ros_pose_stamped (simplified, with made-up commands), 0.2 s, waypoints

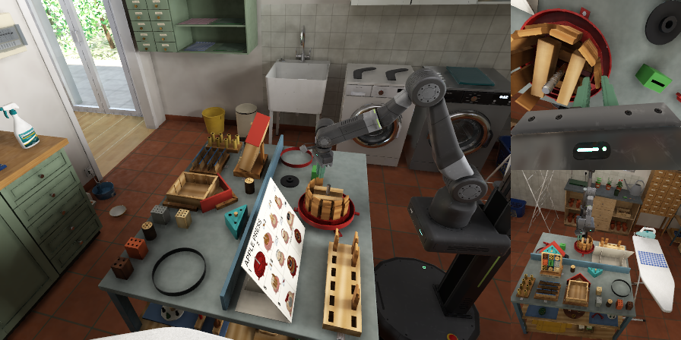R 587 -117 175, 0 0 -100, 36 -93 0, 18. Base. Camera 720 960 979, 12 -80 -59, -99 -12 -4
pose: {position: {x: 0.5870, y: -0.1169, z: 0.1754}, orientation: {x: 0.983, y: 0.181, z: 0.002, w: 0.001}}
gripper: {position: 0.0177}
base: {forward: 0.0000, left: 0.0000, turn_left: 0.000}

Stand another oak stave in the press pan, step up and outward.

pose: {position: {x: 0.5830, y: -0.0947, z: 0.2098}, orientation: {x: 0.994, y: 0.108, z: 0.002, w: 0.000}}
gripper: {position: 0.0257}
